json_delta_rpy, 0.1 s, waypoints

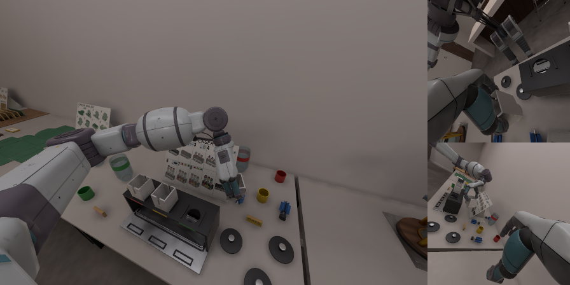R 578 -421 364, 13 22 -97, 49 83 26, 60, tips 21 3 153, 21 112 154, 8 55 93. L 560 111 246, 25 -26 -93, 87 47 11, 61, tips 21 -16 153, 30 -97 155, 6 -97 154. Base. Camera 197 35 682, 76 33 -56, 39 -92 0

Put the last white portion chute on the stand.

{"right": {"position": {"x": -0.3, "y": 0.1, "z": 0.0}, "rotation": {"roll": -0.1, "pitch": 0.0, "yaw": 0.0}, "grip": 0.51, "thumb": {"thumb_x": 0.1, "thumb_y": 0.3, "thumb_z": 0.0}, "index": {"index_x": 0.0, "index_y": 0.8, "index_z": 0.0}, "middle": {"middle_x": 0.0, "middle_y": 0.2, "middle_z": -0.5}}, "left": {"position": {"x": -47.8, "y": 43.1, "z": 18.4}, "rotation": {"roll": 0.9, "pitch": -0.6, "yaw": -14.1}, "grip": 0.39, "thumb": {"thumb_x": 1.1, "thumb_y": -20.0, "thumb_z": -2.7}, "index": {"index_x": -0.3, "index_y": 13.3, "index_z": -2.0}, "middle": {"middle_x": 0.1, "middle_y": 7.4, "middle_z": -1.6}}, "base": {"forward": 0.1, "left": -0.5, "turn_left": -0.1}}
